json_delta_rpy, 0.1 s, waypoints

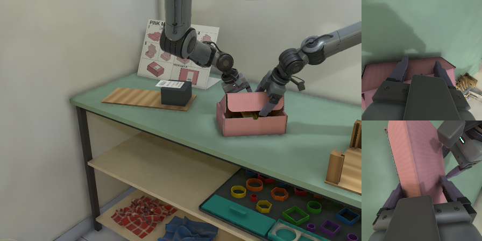R 334 -34 111, 33 37 -87, 92 7 39, 94. L 449 9 55, 5 -47 -88, 7 -88 47, 69. Base. Camera -987 218 686, 90 3 -44, 3 -100 -2

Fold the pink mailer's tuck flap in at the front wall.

{"right": {"position": {"x": 4.8, "y": 0.1, "z": -1.8}, "rotation": {"roll": 0.1, "pitch": -1.3, "yaw": -0.5}}, "left": {"position": {"x": -4.9, "y": -2.0, "z": -1.3}, "rotation": {"roll": 0.1, "pitch": 0.5, "yaw": 0.3}}, "base": {"forward": 0.2, "left": 0.0, "turn_left": 0.0}}
